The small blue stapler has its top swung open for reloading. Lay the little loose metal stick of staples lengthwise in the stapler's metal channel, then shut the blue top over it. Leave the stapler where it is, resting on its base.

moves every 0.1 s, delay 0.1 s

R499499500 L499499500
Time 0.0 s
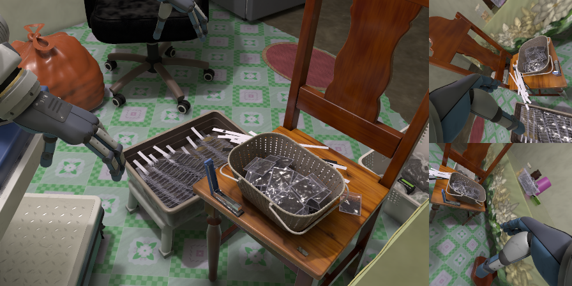C541 R456601353500600500600500496080t513490603i518589604m503590605r489590602e363510365 L482608459500600500400500504081t513510603i518411604m503411605r489410602e399509439

Rm500499500
Ri498500500m500484499r500491501
Ri496500500m500463488r500464495
Ri496500500m501452468r502446473
Ri497500500m502463463r502455456
Rm502482472r502478459
Rr501496477
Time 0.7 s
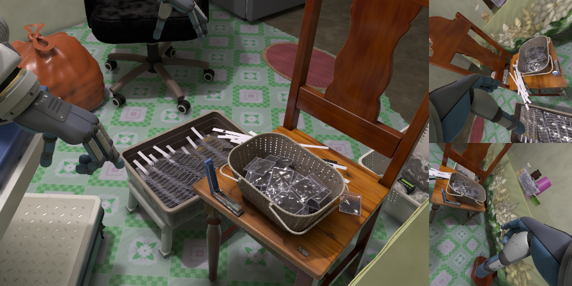C541 R456600353500600500600500496062t513490603i514589604m504541579r491538580e363510365 L482608459500600500400500504081t513510603i518411604m503411605r489410602e398509439

Rm500498494
Rt500501500i500499500m500500495r500500497
R503503500501502501500t500508501i499491500
R509508501502504503500t500512496i500488495
R517515502503507506500t500515490i500485488
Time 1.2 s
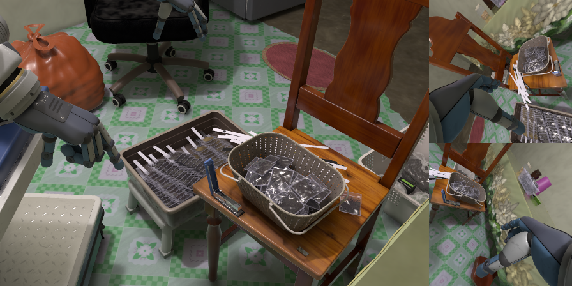C541 R456601353499600501600501495057t513492604i513586604m505536563r491534556e364510365 L482608459500600500400500504081t513510603i518411604m503411605r489410602e398509439

R523521502504510509500t500513487i500488487
R528525502504512510500t500510490i500490492
R530526503504513511500t500504498i500501500
R532527503505513511500t500507499i501493498m500500499r500500499
R533529503506514510500t500502498i501496499m500500501r501500500
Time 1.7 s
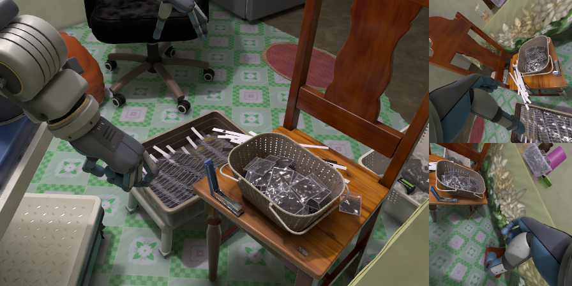C541 R470614355482598510595520475029t513510593i513568593m505537562r491534555e397509364 L482608459500600500400500504081t513510603i518411604m503411605r489410602e398509439

R535532504506514508500i500498498m500500501r500500501
R537534504507515505500t500501498i500499500m500500501r500500501
R538536503508515501500t500507498i501493498m500500499r500500499
R538536503508514496500t501515497i502484495m500500497r500500497
R537535504507513492500t500502500i500497500m500500499r500500499
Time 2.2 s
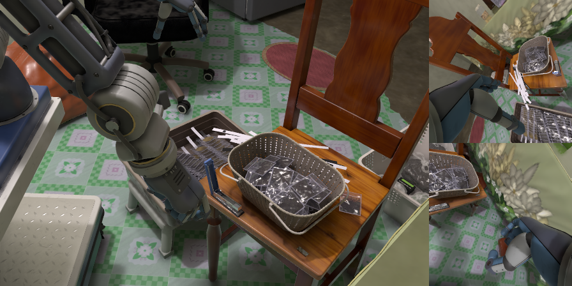C541 R490632357477593529583534455019t513516590i514560590m505537562r492534555e427520360 L482608459500600500400500504081t513510603i518411604m503411605r489410602e398509439

R535534504507512489500t500497501i499506502m500500501r500500501
R533532503507511486500t500493502
R530529503506510484500
R527526503505510484500
R525526503505509484500
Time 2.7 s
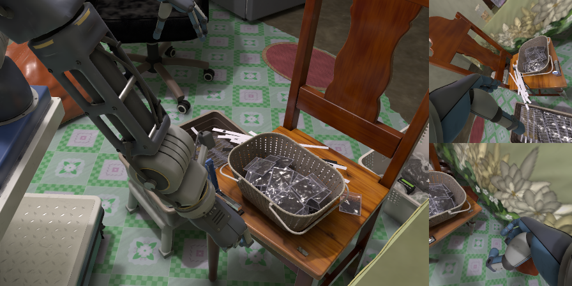C541 R507648359502591541579524443020t513516590i514563591m505537563r492534555e441531353 L482608459500600500400500504081t513510603i518411604m503411605r489410602e398509439

R526527504505509483500
R527527504505509483500
R528529505505508484500
R530532506505508485500
R530533508504507487500
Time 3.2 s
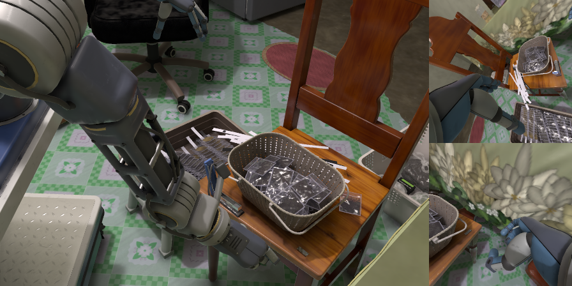C541 R523663361535582546573507432021t513516591i513563591m505537563r492534555e455550344 L482607459500600500400500504081t513510603i518411604m503411605r489410602e398509439

R529533510502504491500
R525529510501502496500
R520524509
R512514506
R504506503
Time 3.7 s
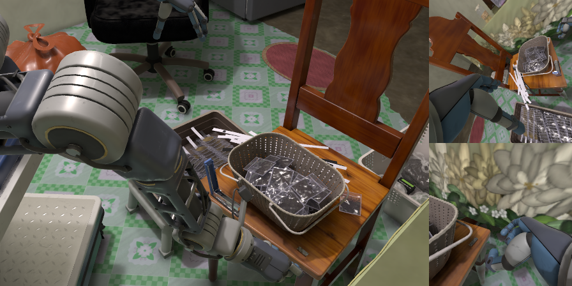C541 R538680366548574546569500427021t513516591i513563591m505537563r492534555e466574346 L482608459500600500400500504081t513510603i518411604m503411605r489410602e398509439

hold
R499499500
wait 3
R499498500
R499497500
hold
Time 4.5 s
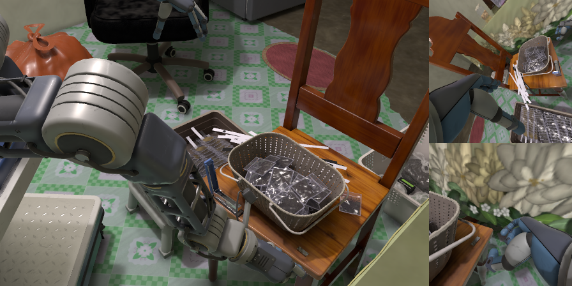C541 R539680366548574546569500427021t513516591i513563591m505537563r492534555e466574346 L482608459500600500400500504081t513510603i518411604m503411605r489410602e398509439

hold
R501500501
R506503506500500499500
R511507511500501499500
R515509516
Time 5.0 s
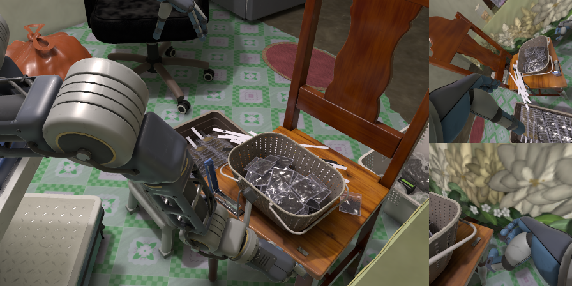C541 R540681367549574546569500427021t513516591i513563591m505537563r492534555e467575347 L482608459500600500400500504081t513510603i518411604m503411605r489410602e398509439

R516509516499501500500
R515509515499501500500
R512509512
R507508508
R504505504
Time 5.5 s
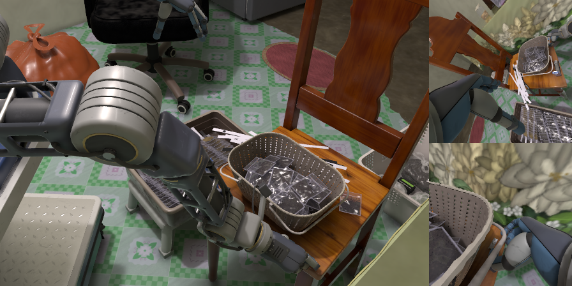C541 R548686375549575545567500426021t513516591i513563591m505537563r492534555e470583355 L482608459500600500400500504081t513510603i518411604m503411605r489410602e398509439

hold
R500500500
hold
hold
Rt500505500i500495500
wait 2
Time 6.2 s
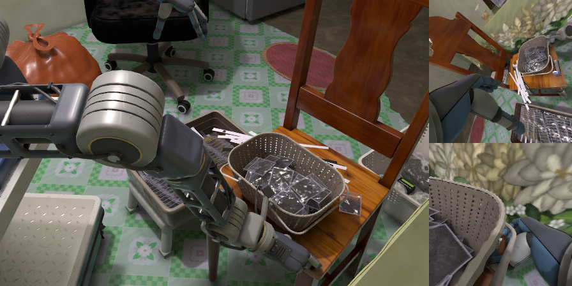C541 R549688376550574545567499426019t514517591i514561591m505537563r492534555e471585356 L482608459500600500400500504081t513510603i518411604m503411605r489410602e398509439

Rt500503500i501495500
Ri501495500
Rt499499500
Rt499497500
Rt499501499i500499499m500500499
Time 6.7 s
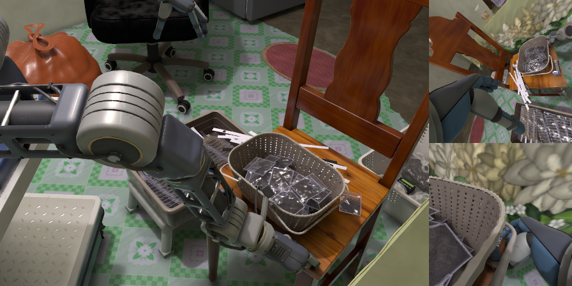C541 R549688376550575545567500426013t515520591i515555592m505537563r492534555e471585356 L482608459500600500400500504081t513510603i518411604m503411605r489410602e398509439

Rt500504499i500497499m500500497r500500498
hold
R499497499i501496499m500500497r500500497
R497492497t499502500i500497499m500500497
R493487494t499501499r500500498
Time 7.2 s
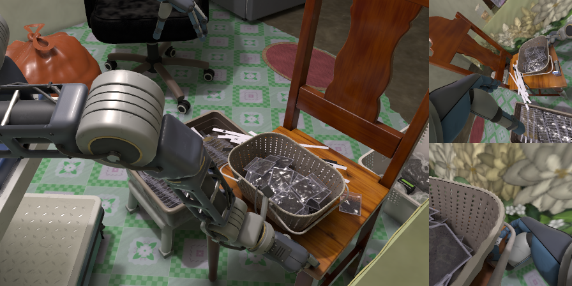C541 R548688376549575545567500426011t515521591i515555592m505537559r492534553e471584356 L482608459500600500400500504081t513510603i518411604m503411605r489410602e398509439

R488482490i500497499m500500498r500501498
R481482493500500499500
R473484503499500498500
R467489514498500498500
R464493523498500498500
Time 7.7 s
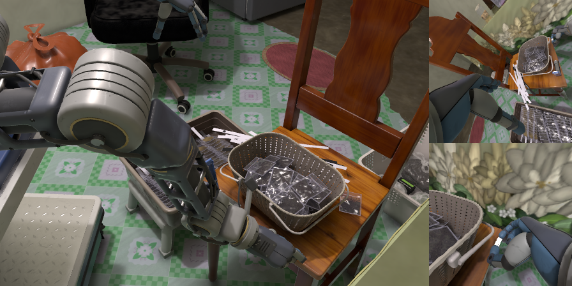C541 R537679375551574543567497426011t514521590i514555592m505537557r492535551e468573354 L482608459500600500400500504081t513510603i518411604m503411605r489410602e398509439

R462496528497500497500
R461497530497499497500
R462497529497499497500
R463497528498500498500
R467499529498500498500
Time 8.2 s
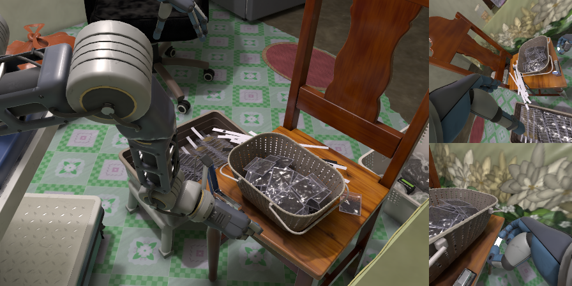C541 R519678389554574540568490427011t514521590i514555592m505537557r492535551e468571363 L482608459500600500400500504081t513510603i518411604m503411605r489410602e398509439

R473500529
R479501527499500499500
R485502522
R491502515
hold
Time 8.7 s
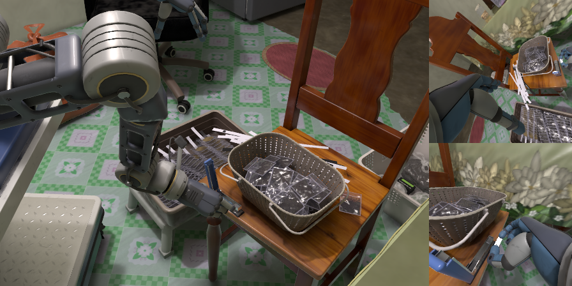C541 R508679402555574539567488427011t514521590i514555592m505537557r492535551e468573374 L482608459500600500400500504081t513510603i518411604m503411605r489410602e398509439

hold
R500499500
hold
R502500502499500502500
R505501506496501505500
R508502509495502505500
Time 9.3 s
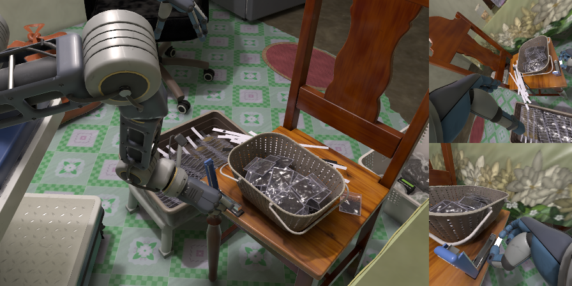C541 R508679404554575538567489427011t514521590i514555592m505537557r492535551e468574376 L482608459500600500400500504081t513510603i518411604m503411605r489410602e398509439

R508503510
R506503507
R504502504
R502502502
R500503501
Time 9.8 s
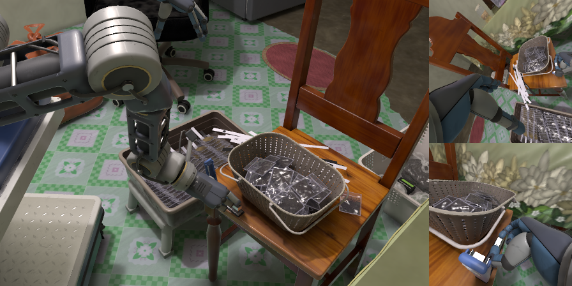C541 R511681407552579534567488426011t514521590i514555592m505537557r492535551e468574380 L482608459500600500400500504081t513510603i518411604m503411605r489410602e398509439

R499503500
R499503500
R500503500
R500502500
R499501500
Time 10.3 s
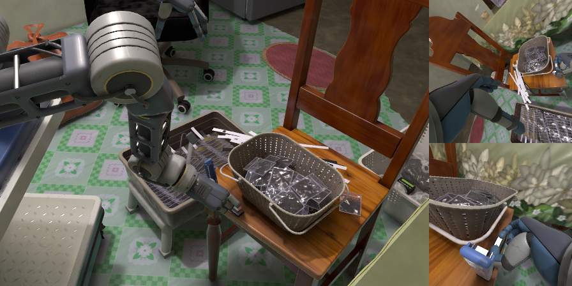C541 R511683407552579534567488427011t514521590i514555592m505537557r492535551e469576380 L482608459500600500400500504081t513510603i518411604m503411605r489410602e398509439

R499501500
hold
hold
Rt500501500
Rt499500500i500499500
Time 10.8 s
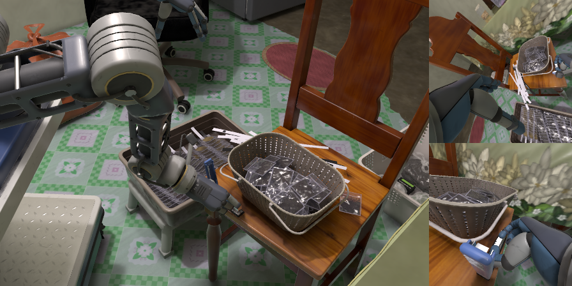C541 R511684407552579534567488427011t515521590i514555592m505537557r492535551e469577380 L482608459500600500400500504081t513510603i518411604m503411605r489410602e398509439

Rt500499500i500501500
Rt499496500i499504500
hold
hold
Rt499498500i500502500
